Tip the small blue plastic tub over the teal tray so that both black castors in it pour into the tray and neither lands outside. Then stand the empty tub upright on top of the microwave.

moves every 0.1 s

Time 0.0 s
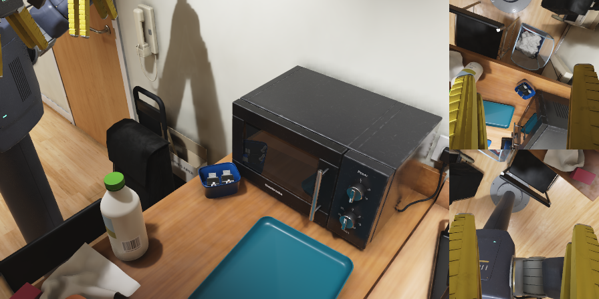C538 R389582430500600500472500404110e374556352 L412588494500600500528500596110e427550576

hold
L500501499500499502500
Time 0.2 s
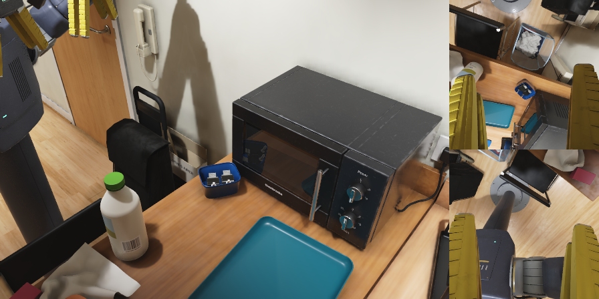C538 R389582430500600500472500404110e374556352 L412588494500600500528500596110e427550576

L501504498499498506500
L503508496499495514500
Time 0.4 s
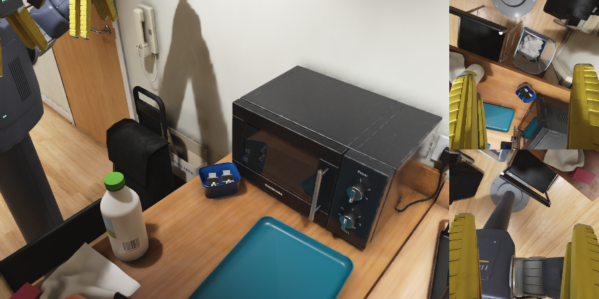C538 R389582430500600500472500404110e374556352 L412589493493600499525503597110e429552576

L505511494498492521500
L506514491498490527500
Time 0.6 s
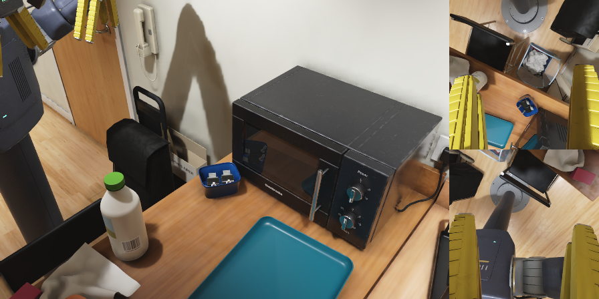C538 R389582430500600500472500404110e374556352 L413591491476597496518508598110e433559575

L507515490498489530500
L509515489498488532500
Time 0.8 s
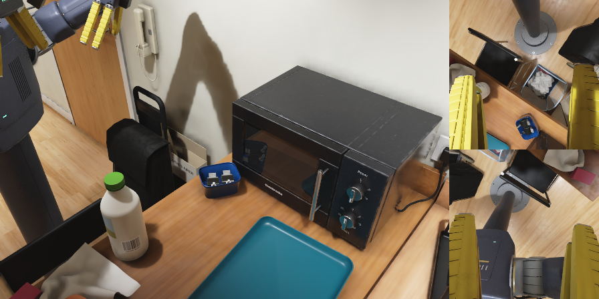C538 R389582430500600500472500404110e374556352 L415595489454589492507513599110e439569575

L510514489497488532500
L511514488497488531500
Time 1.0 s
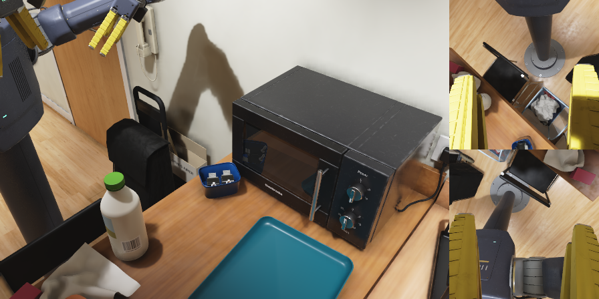C538 R389582431500600500472500404110e374556352 L417598487435575485494515599110e443582575

L512514487497488531500
L514514486497486531500e509557506
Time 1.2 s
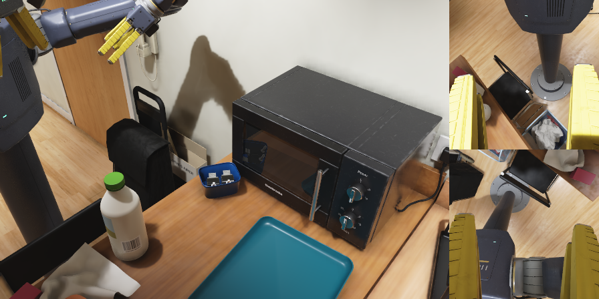C538 R389582430500600500472500404110e374556352 L420601484422558477482514597110e446594575

L515514485497485531500e504555508
L514513483497484530500
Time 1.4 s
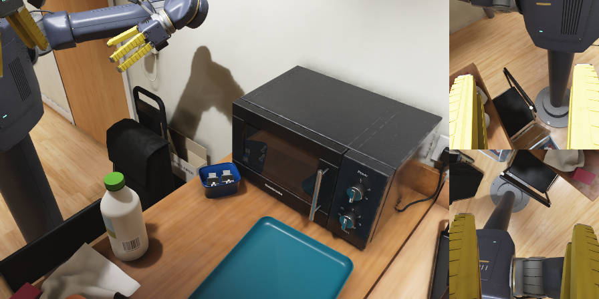C538 R389582431500600500472500404110e374556352 L423604480414538466467510594110e447606577

L514513480497483529500
L516513479499482529500
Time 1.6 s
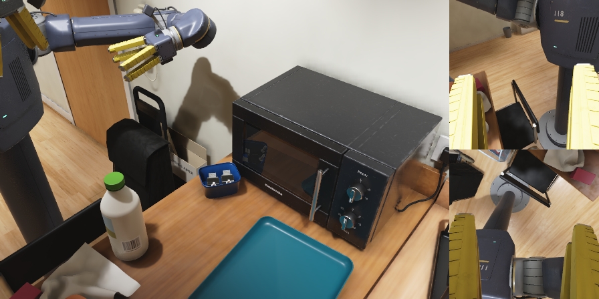C538 R389582430500600500472500404110e374556352 L427606476413518454454503589110e447618579

L517513479500480528500
L517514477502479527500e489539516
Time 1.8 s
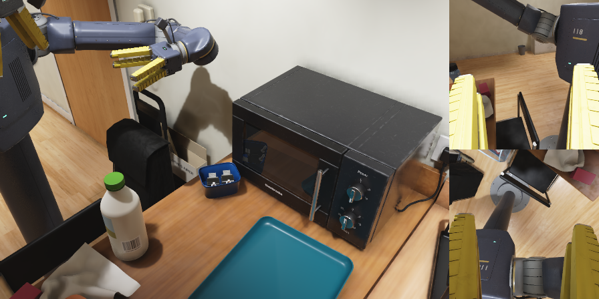C538 R389582430500600500472500404110e374556352 L431609471419501442442491581110e445628581

L517514476504479526500
L518516475506478525500
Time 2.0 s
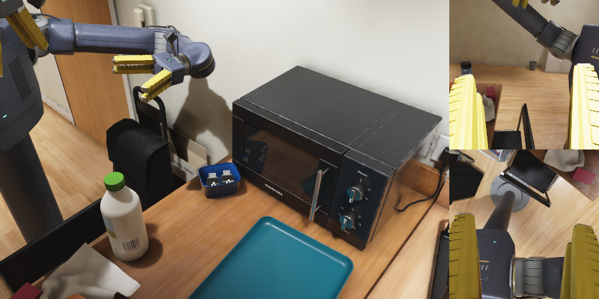C538 R389582430500600500472500404110e374556352 L435613465430488430433476571110e443636584

L518518475508478525500
L518521476509477524500
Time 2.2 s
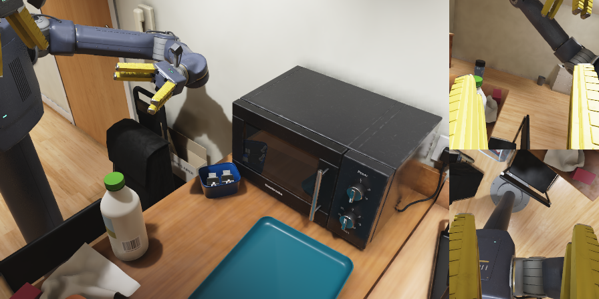C538 R389582431500600500472500404110e374556352 L439617460445481418429459557110e441642587

L519524476510477523500
L519526477511476522500
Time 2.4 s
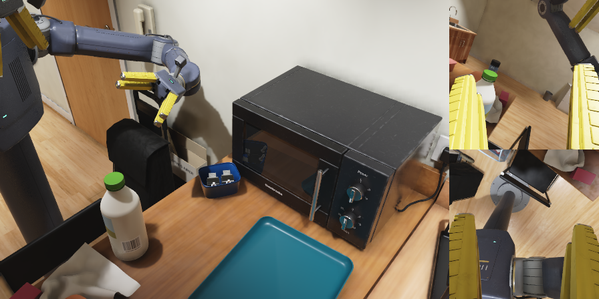C538 R389582431500600500472500404110e374556352 L443622455463480409430442541110e438646589

L519528478512475522500
L520528480512475520500
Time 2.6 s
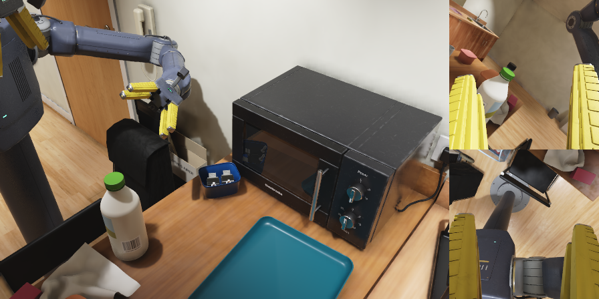C538 R389582431500600500472500404110e374556352 L448629450484484403435428523110e437647591

L522528481512474518500
L523527483513473515500
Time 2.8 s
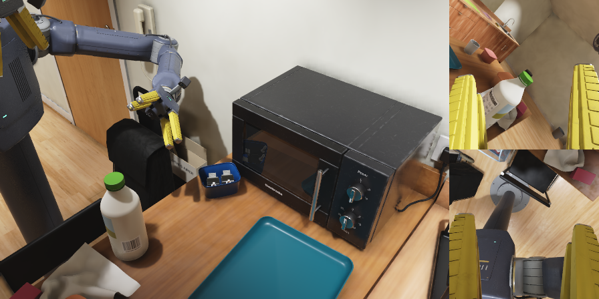C538 R389582431500600500472500404110e374556352 L453635446505492400443418504110e438646591

L522525485514472512500e513479485
L522524488515472510500e515477477
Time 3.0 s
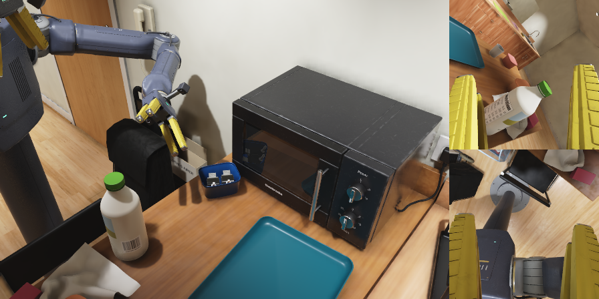C538 R389582431500600500472500404110e374556352 L458641443526503403452414485110e440642588

L521525491518473508500e517473470
L518525495520474505500e518470464
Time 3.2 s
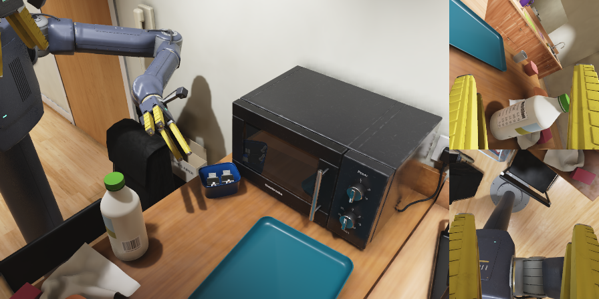C538 R389582431500600500472500404110e374556352 L463647442543517412462414465110e443637582

L515527499523475503500e517470458
L512528504526476501500
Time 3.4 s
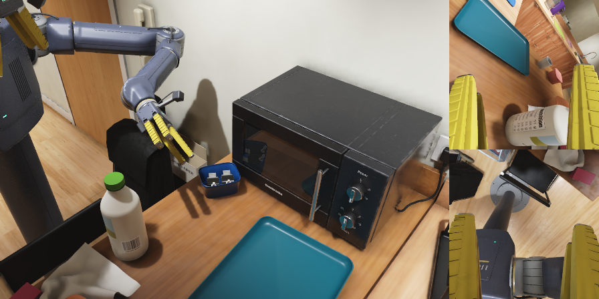C538 R389582431500600500472500404110e374556352 L466653442558533425473421445110e447632574

L509528509528478499500
L507527513529480497500
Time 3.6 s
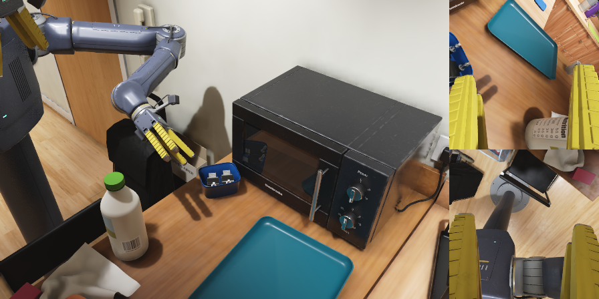C538 R389582431500600500472500404110e374556352 L468660445568546443482435426110e449627564

L507527516530481495500
L507528518530482494500
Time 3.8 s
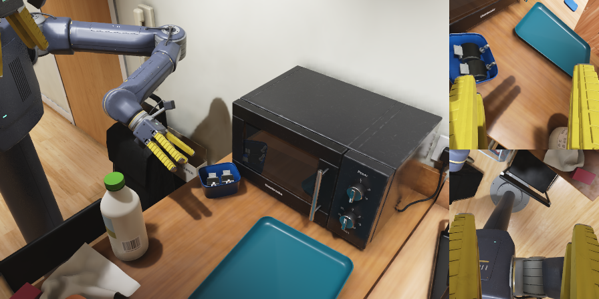C538 R389582431500600500472500404110e374556352 L469666449576554464491453412110e451624554

L508529520530482492500
L509529520528483490500e497499449
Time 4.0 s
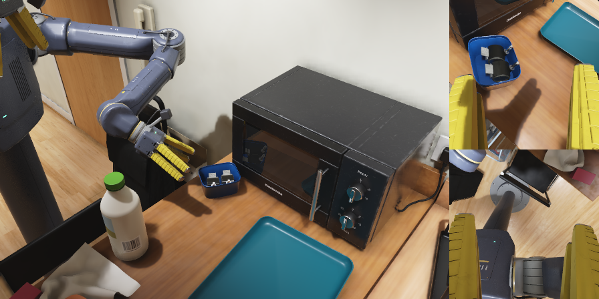C538 R389582431500600500472500404110e374556352 L471673454583554486501473404110e451623544

L510527518526485488500
L509522514521488488500
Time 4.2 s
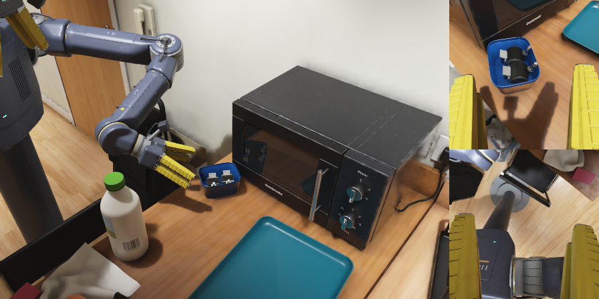C538 R389582430500600500472500404110e374556352 L473679457588548504510490401110e450624534

L506514508514492491500
L503507504508496494500
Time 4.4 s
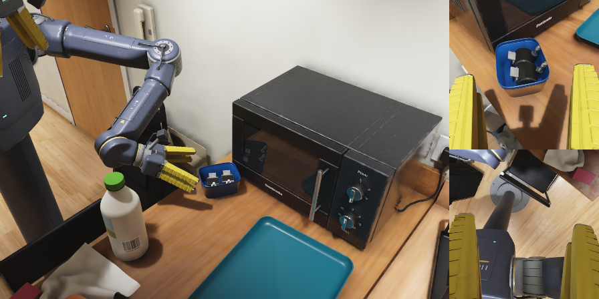C538 R389582430500600500472500404110e374556352 L474682459590542512514498401110e449626528

hold
L501500500
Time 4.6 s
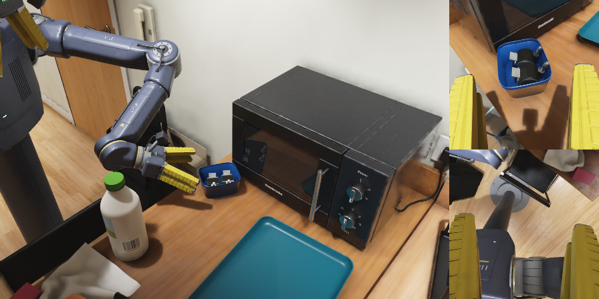C538 R389582431500600500472500404110e374556352 L474682459591540513514499401110e449626527

L501499500501500500500
hold
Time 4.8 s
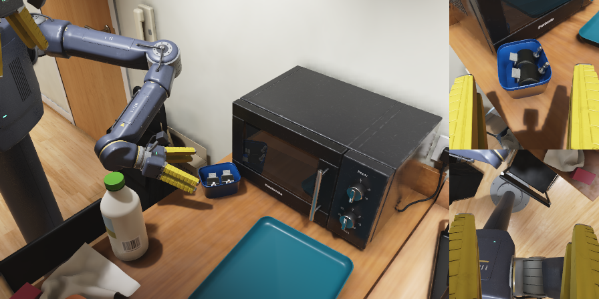C538 R389582430500600500472500404110e374556352 L474682459591540513514500401110e449626527

hold
L505507501
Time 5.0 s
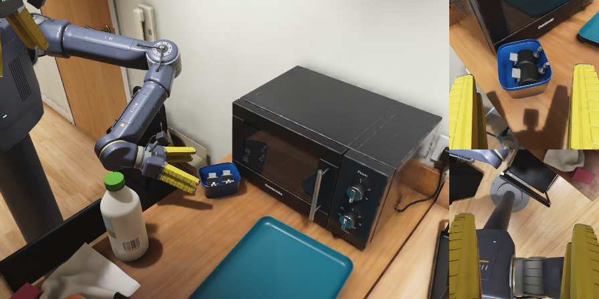C538 R389582431500600500472500404110e374556352 L474682459591540513514500401110e449626526

L511514502
L518520504
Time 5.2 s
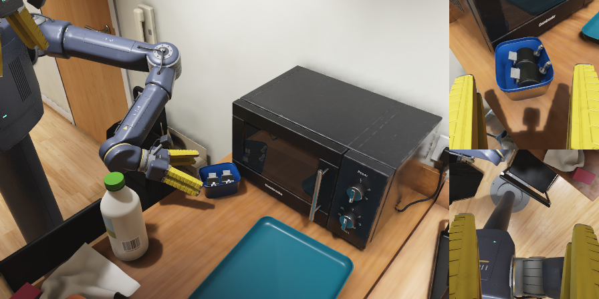C538 R389582431500600500472500404110e374556352 L477686460590540513515500401110e449628527

L523522504
L522520504
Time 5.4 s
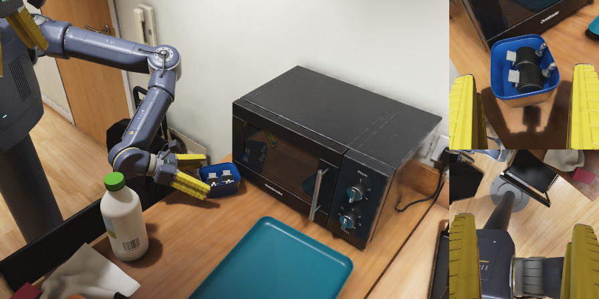C538 R389582431500600500472500404110e374556352 L483691461590540514515500401110e448631529

L518514503
L515509502
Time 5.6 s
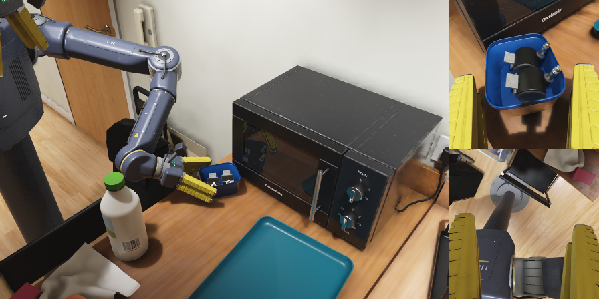C538 R389582430500600500472500404110e374556352 L486694461591540514515500401110e448633530

L512507502
L509505501
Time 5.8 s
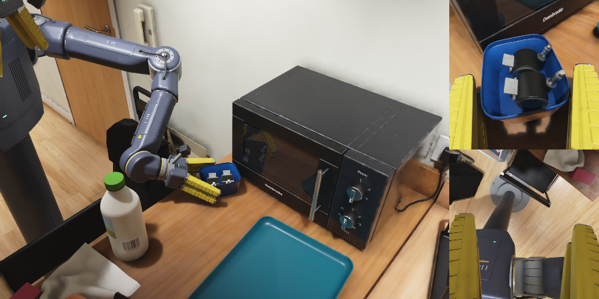C538 R389582430500600500472500404110e374556352 L489695462591540513515500401110e448633530

L506503501
hold
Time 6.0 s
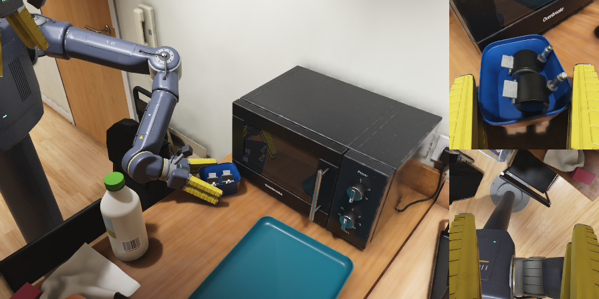C538 R389582430500600500472500404110e374556352 L490695462591540513514500401110e448633530

hold
L500500500
hold
L500500500500500500481
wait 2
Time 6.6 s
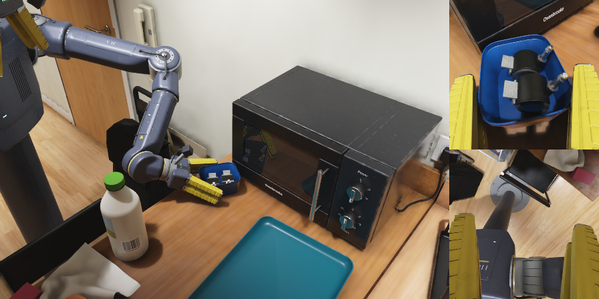C538 R389582430500600500472500404110e374556352 L490695462591540513514500401110e448633530

hold
hold
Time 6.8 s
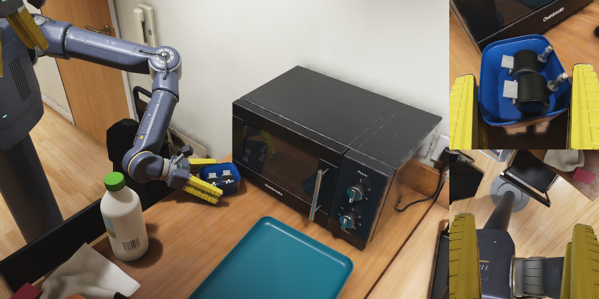C538 R389582431500600500472500404110e374556352 L490695462591540513514500401105e448633530

hold
hold
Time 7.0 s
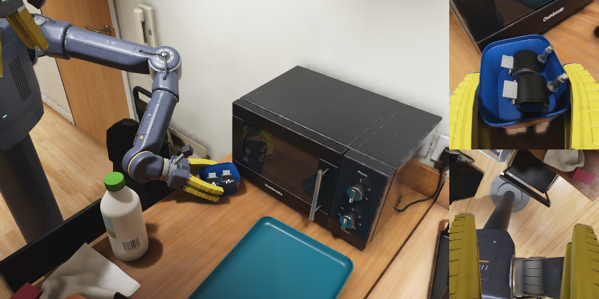C538 R389582430500600500472500404110e374556352 L490696462591540513514500401091e448633530

hold
hold
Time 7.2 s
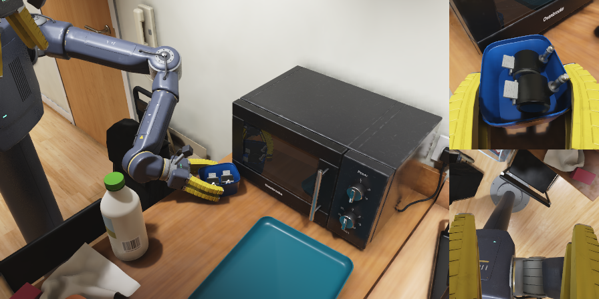C538 R389582430500600500472500404110e374556352 L490696462591540513514500401090e448633530

L500500500500500500495
hold
hold
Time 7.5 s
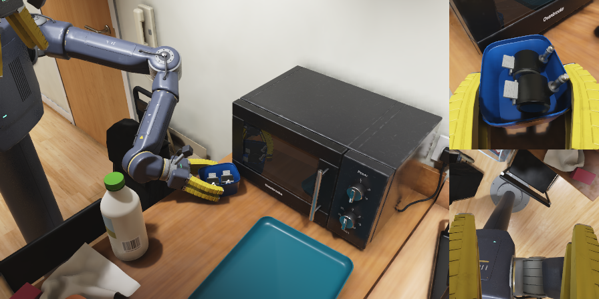C538 R389582430500600500472500404110e374556352 L490696462591540513514500401090e448633530

hold
hold
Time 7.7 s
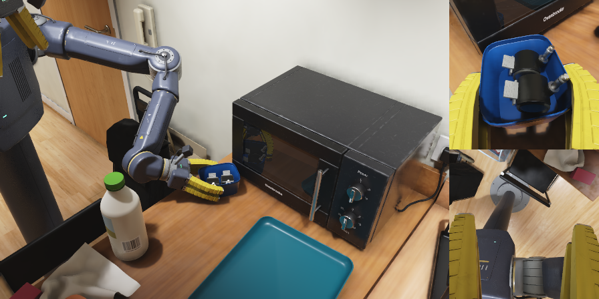C538 R389582430500600500472500404110e374556352 L490696462591540513514500401090e448633530

hold
L500494500
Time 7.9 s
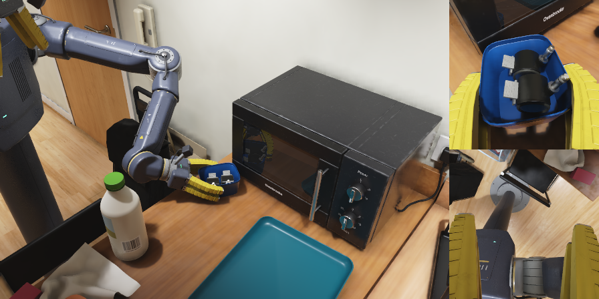C538 R389582430500600500472500404110e374556352 L490695462591540513514500401090e448633530

L500486500
L501476500
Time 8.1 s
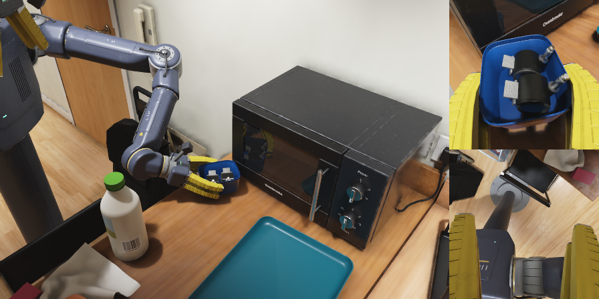C538 R389582430500600500472500404110e374556352 L490692462590541513514500401090e449631531

L500470500
L500474500e503481502
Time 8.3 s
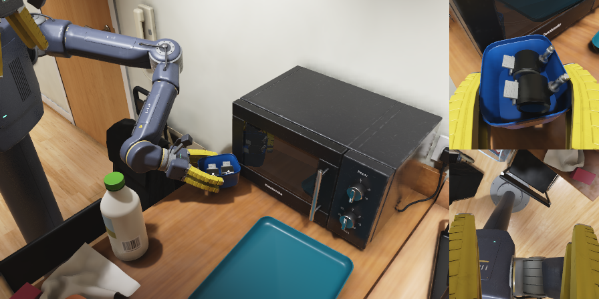C538 R389582431500600500472500404110e374556352 L490685462590541513514500401090e449628532

L500482500
L500492500
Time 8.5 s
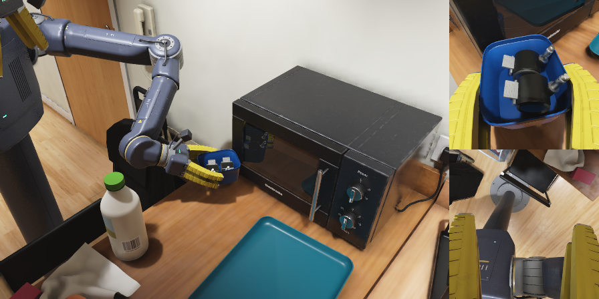C538 R389582430500600500472500404110e374556352 L490682462590541513514500401090e450624532

L500497500
hold
hold
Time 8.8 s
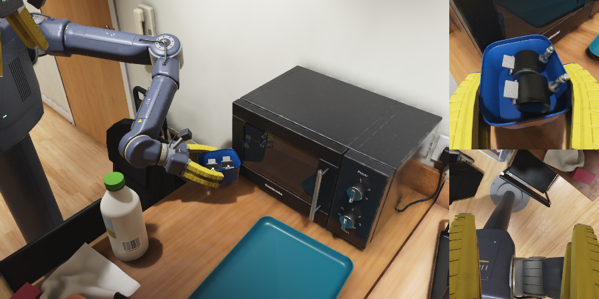C538 R389582430500600500472500404110e374556352 L490682462590540513514500401090e450624532

L502499491500502500500
L504498480500505500500
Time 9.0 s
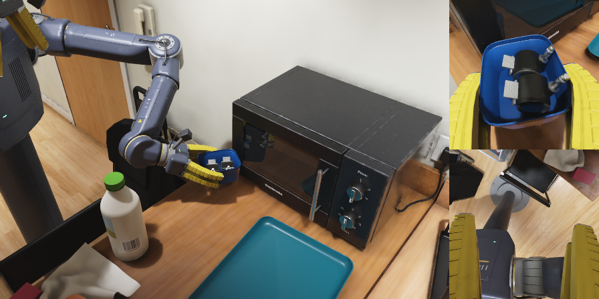C538 R389582431500600500472500404110e374556352 L490682461591541512513500401090e450624532

L506497467499510501500
L508497458499515502500
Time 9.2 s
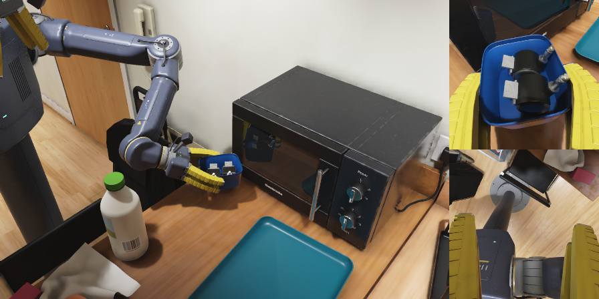C538 R389582430500600500472500404110e374556352 L492681454591541506507500400090e449623529

L510497451500520502500
L510497447499523502500e499485489
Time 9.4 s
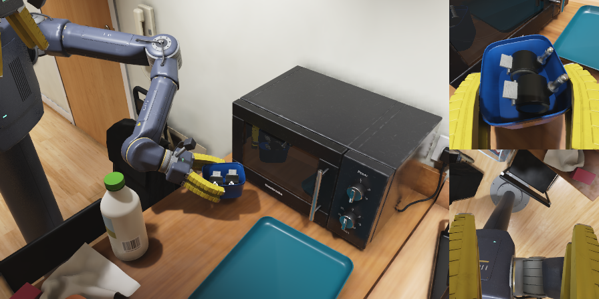C538 R389582431500600500472500404110e374556352 L494681443590543494493500400090e449621525

L510498446497524503500e499485491
L509498447495524505500
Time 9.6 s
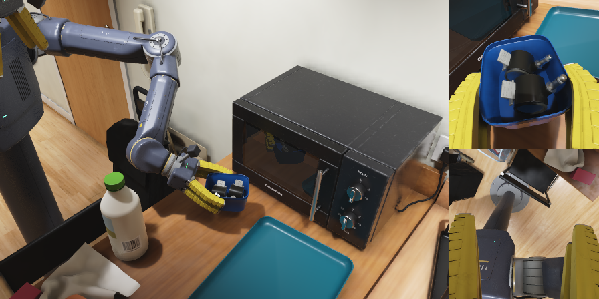C538 R389582431500600500472500404110e374556352 L496680432587544478477498403090e449618523

L509499447493523507500
L509500446490521509500
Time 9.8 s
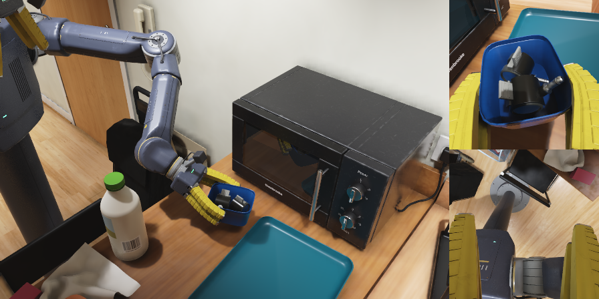C538 R389582431500600500472500404110e374556352 L499680420580547463461493408090e448617521

L509500448487517511500
L509500452487512512500
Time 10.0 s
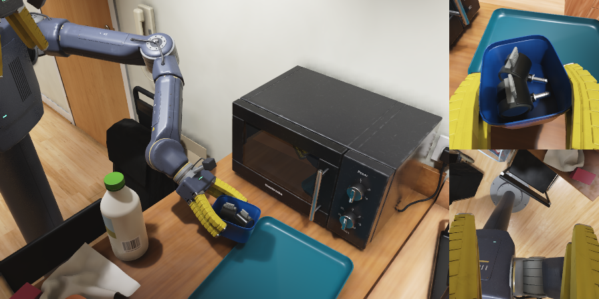C538 R389582430500600500472500404110e374556352 L501681409570549449451481415090e447618518

L507500457487508512500
L506502463488503512500
